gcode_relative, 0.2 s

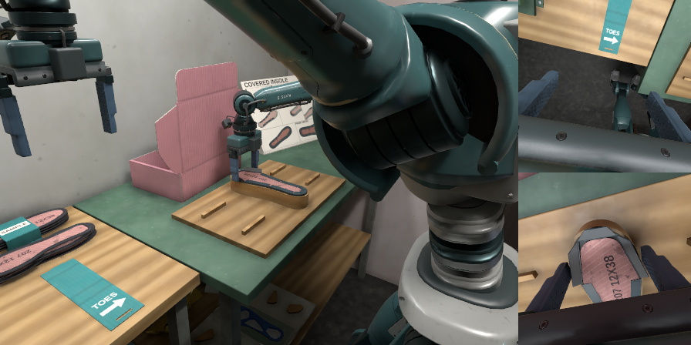R 547 -196 68, -1 0 -100, 0 -100 0, 87. L 449 337 339, 0 0 -100, 0 -100 0, 110. Base. Camera -17 563 483, 51 -76 -40, -83 -56 1

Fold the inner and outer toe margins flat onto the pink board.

T1 G91 G1 X0.9 Y-0.2 Z3.5 A0.0 B0.0 C0.0 S81.2
